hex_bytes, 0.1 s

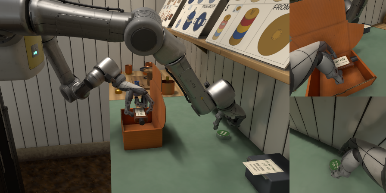R 319 457 902, -15 91 39, 96 4 28, 44, tips 12 9 134, 16 93 135, 6 47 80, -11 43 71. L -23 411 910, 13 92 -36, -99 9 -13, 30, tips 14 -18 123, 16 -81 124, 7 -48 68, -11 -47 60. Base. Camera 1304, 0 35 94, 100 1 0

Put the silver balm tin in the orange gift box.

7C280087A80B8047FB92E80780C8018007E68008008008008008008007C080D896800800800DC5800800800800800800800800800800800800800800800
